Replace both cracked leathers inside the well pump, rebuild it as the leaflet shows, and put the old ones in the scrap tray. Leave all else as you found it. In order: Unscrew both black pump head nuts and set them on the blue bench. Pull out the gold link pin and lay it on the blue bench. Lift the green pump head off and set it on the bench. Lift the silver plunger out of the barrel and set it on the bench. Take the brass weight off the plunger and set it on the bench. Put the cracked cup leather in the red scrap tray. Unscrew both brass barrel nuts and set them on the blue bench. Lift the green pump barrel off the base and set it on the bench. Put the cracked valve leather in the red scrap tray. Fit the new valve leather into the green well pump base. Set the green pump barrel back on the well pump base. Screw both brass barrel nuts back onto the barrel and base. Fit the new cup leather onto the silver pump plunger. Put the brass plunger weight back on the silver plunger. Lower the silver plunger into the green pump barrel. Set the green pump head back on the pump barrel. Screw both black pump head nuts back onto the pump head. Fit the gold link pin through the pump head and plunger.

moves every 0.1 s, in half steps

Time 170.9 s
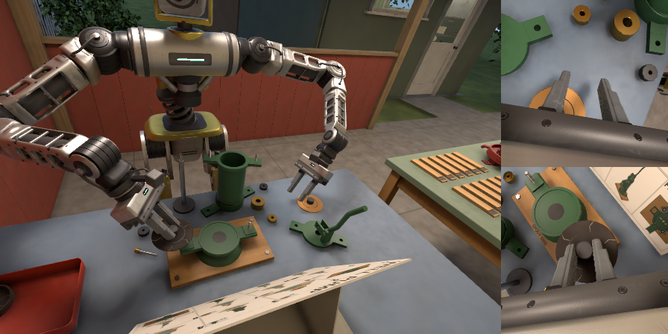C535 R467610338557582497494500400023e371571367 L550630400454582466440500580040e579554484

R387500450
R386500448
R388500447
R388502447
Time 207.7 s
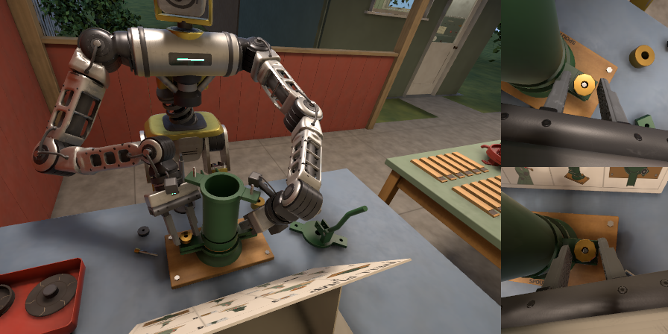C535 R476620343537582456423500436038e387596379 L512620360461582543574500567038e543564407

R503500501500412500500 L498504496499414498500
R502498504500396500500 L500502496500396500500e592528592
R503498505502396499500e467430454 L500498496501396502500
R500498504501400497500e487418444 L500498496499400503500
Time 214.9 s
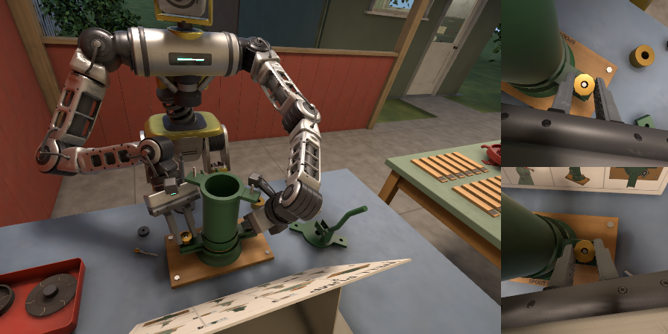C535 R476620343536582455422500437027e388598380 L512620360462582544575500566027e542566407

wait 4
R501504502
hold
hold
R500500500500500500500
hold
hold
hold
R500500500500500500511 L502502499500500500511
hold
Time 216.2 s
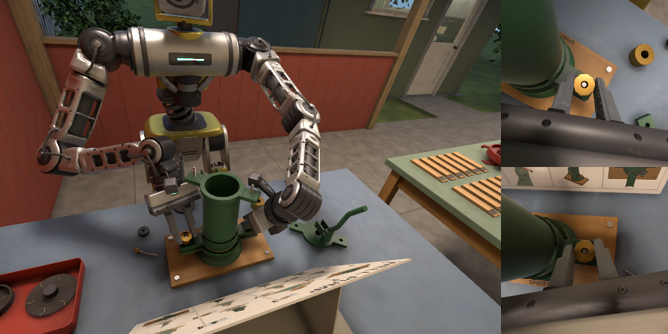C535 R476620343536582455422500437032e389598381 L512620360462582544576500565029e541566407

hold
hold
R500500500500492500500 L497500499498492501500
R503504501501452502500 L496500497497452499500
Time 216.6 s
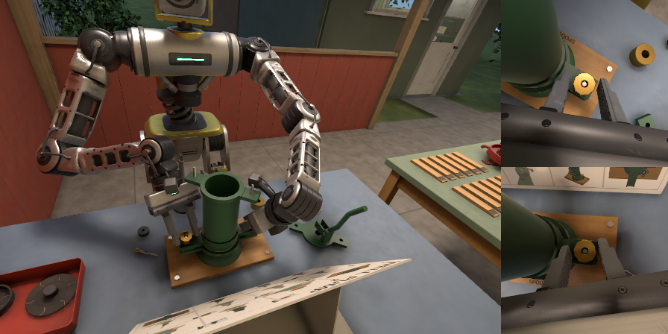C535 R476620343537582456424500436038e388597380 L512620360461582543574500567038e542566407

R504504503501412502500 L498500496500412500500
R502502504502396499500 L501500497501396502500
R500498504501396497500e467440458 L498500496501398502500e578528595
R500498504501400497500e489430447 L498500496500400500500
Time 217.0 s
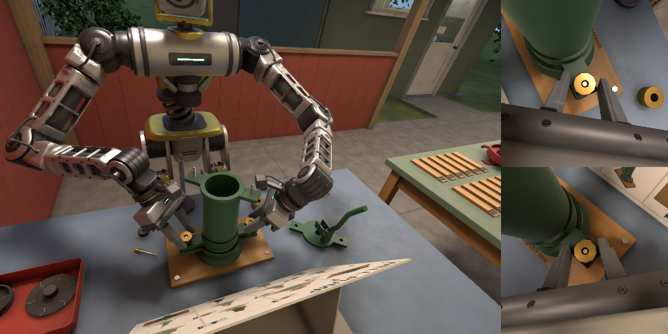C535 R476621344556582490482500402038e378587373 L512621359444582508515500599038e559573425

R499498503499402498500 L501498497500400500500
R498498501499402498500 L503498496501400502500
R500500504500400500500 L500500496499402503500e519528569
R499498503500398500500 L498500496499402503500e488560560
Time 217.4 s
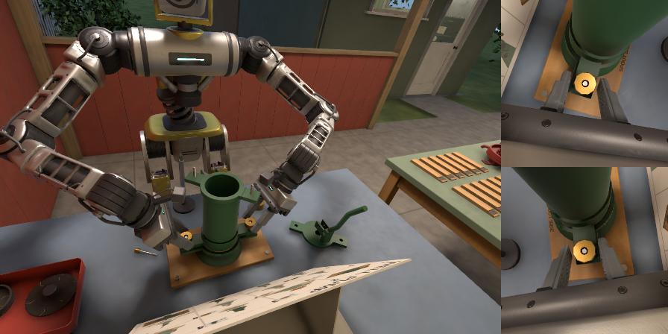C535 R476621344549582530552500414038e387579364 L512621358453582468445501584038e567577442

R497498504500396500500 L499500498501398502500e455590548
R497500504500394500500 L505500497501392502500e438586527
R496502502500396500500 L507500496500394500500
R496500500499400498462 L505500497500400500462
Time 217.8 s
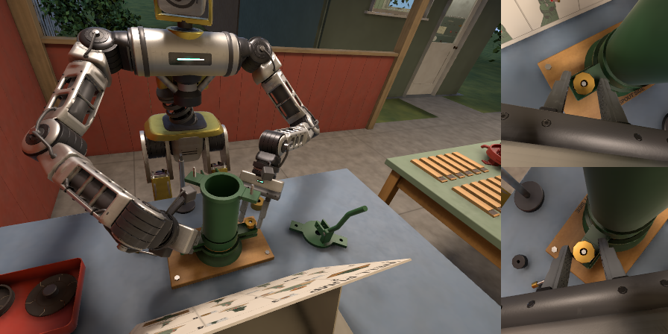C535 R476621345515582556597500475038e411572358 L513620358487582444403500523038e556593448

R496500500498428501500 L502500499500426500500
R497500499498468501500 L502502499500464500500
hold
hold
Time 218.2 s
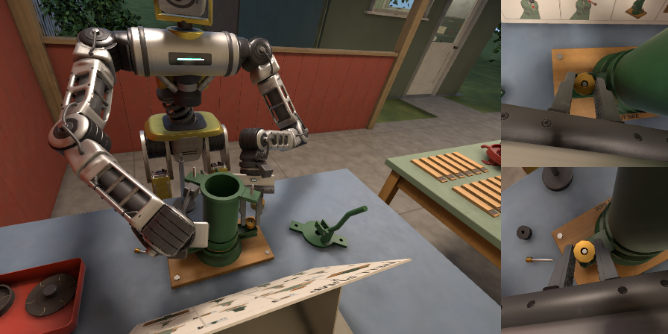C535 R475621345496582558600500507027e421568358 L513620358506582443401500489027e549598445

R502502499500518500500 L499502498500520500500
R503502501499546498500 L497502499500548500500
R504502500497574499500e407528498 L497502499502574499500
R504502500500594500500 L496502500501592497500
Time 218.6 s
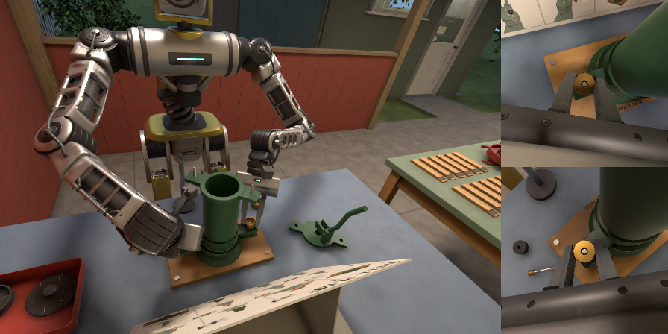C535 R475621345513582556597500477027e411571358 L513620358488582444402500521027e556593448

R505502497500602500500 L496502502499600498500
R504502498500600500500 L495502503500600500500e542438472
R503502496500598500500 L496504502499598498500e529436451
R503502496500600500500 L497504504499600498500
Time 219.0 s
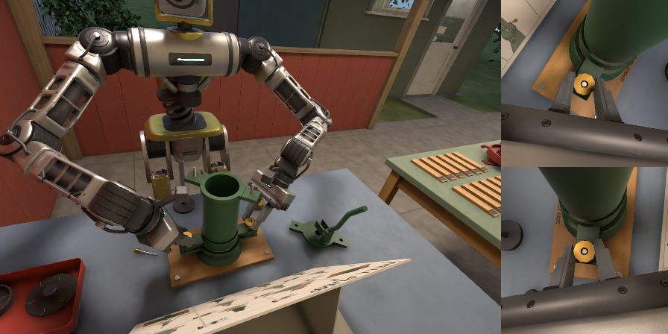C535 R476621344548582531556500417027e388578363 L512620358453582467442499581027e565581443

R503502496502602499500e433524541 L499504503499602498500
R504502498502602499500e465558558 L499504503499604498500
R501502497502604499500e502590575 L500504504499606498500
R501502497502606499500e527588571 L500504504499608498500
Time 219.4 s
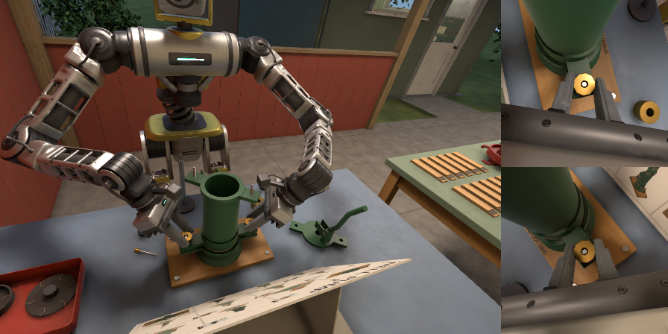C535 R476621343556582489482499402027e379589375 L512620359443581509514499599027e558575425

R498502496502606499500 L502504504497606499500
R499502498502590499500 L502502504497590499500
R497502499502564499511 L503502501497564499511
R498502501502536499500 L503502501497538499500
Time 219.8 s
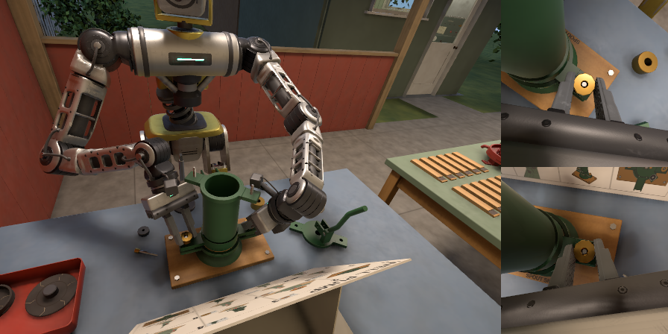C535 R476621343539582457427500432027e389600384 L512620360459581541571500571035e543568408

R501502502502516499500
R501502502 L498500501
hold
hold
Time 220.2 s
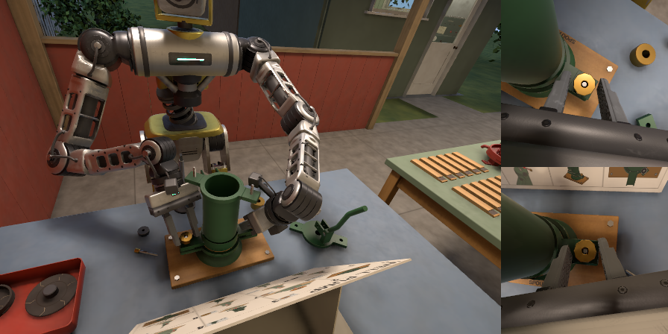C535 R476621343536582455422500438038e391601384 L512620360462582543575500566038e541567407

R500500500500498500500
R500502500500470500500 L499502498500472500500
R501502502501424502500 L498502496500426500500
R501500502501398502500 L499500498500398500500e587540588
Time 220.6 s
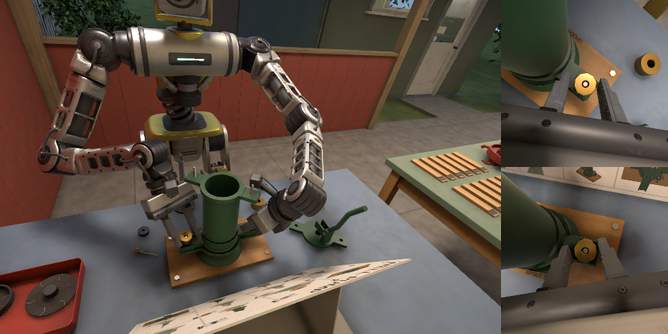C535 R476621343546582466440500420038e385598382 L512621359453582532557500582038e547571413

R502498504500394500500 L499498498501392502500
R502498504499394498500 L498500496501394502500
R500500504501392497500e508436440 L500500496501394502500
R497498504502392499500 L502500495501392502500
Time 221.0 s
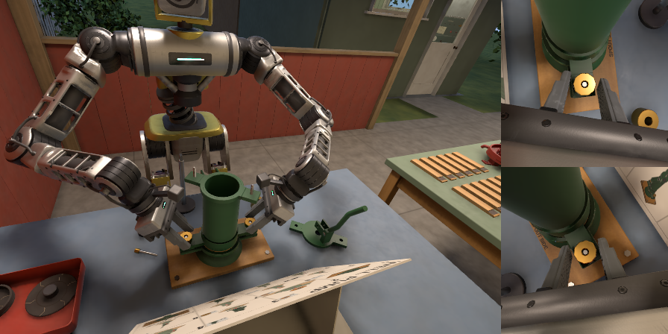C535 R476621344556582509515500401038e381585371 L512621359444582490482500598038e562578434

R496496502500396500500 L501500497501396502500e523526576
R500498504499398498500 L499500498501400502500e489556562
R497500504499400498500 L501498497500400500500e461576547
R497500504500398500500 L504500495500396500500
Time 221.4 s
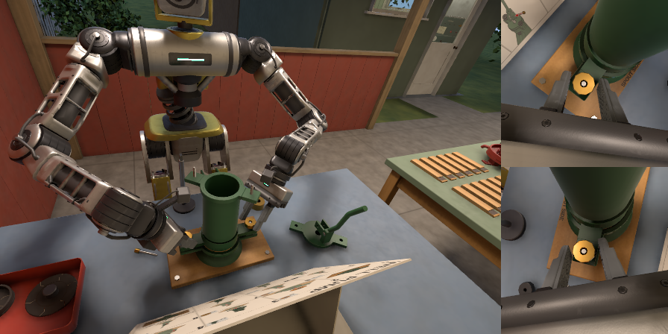C535 R476621344536582545578500438038e397578362 L512621358466582454420500560038e561588447

R496500502500398500500 L504500495498396501500
R496500502500400500500 L505500497498400501500
R496500500498422501462 L504500500500420500462
R497500499498460501500 L502500499500458500500
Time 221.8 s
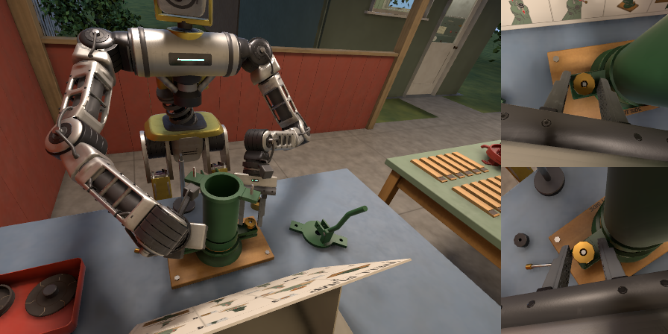C535 R475621345499581558600500502028e420570359 L513620358503582442400500495036e550598446

hold
hold
R502502499499514498500 L500502500500514500500
R504502498499540498500 L497502499502542499500
